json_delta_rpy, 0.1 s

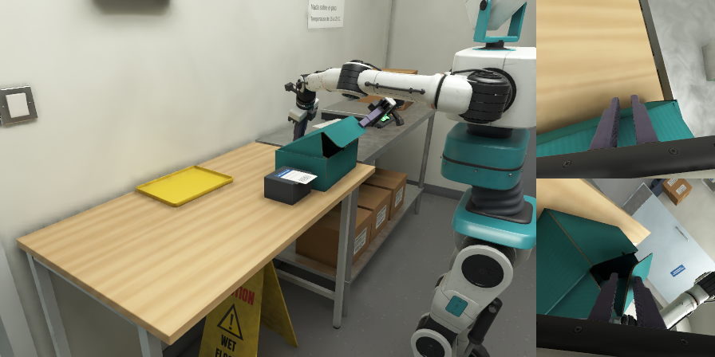R 464 -122 168, 18 95 -26, -60 31 74, 27. L 682 -50 108, 33 -34 -88, -9 -94 32, 20. Base. Camera -45 1203 536, 53 -76 -38, -82 -57 -1

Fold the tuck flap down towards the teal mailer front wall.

{"right": {"position": {"x": -0.3, "y": -0.6, "z": 0.3}, "rotation": {"roll": -2.2, "pitch": 0.1, "yaw": -1.8}, "grip": 0.23}}
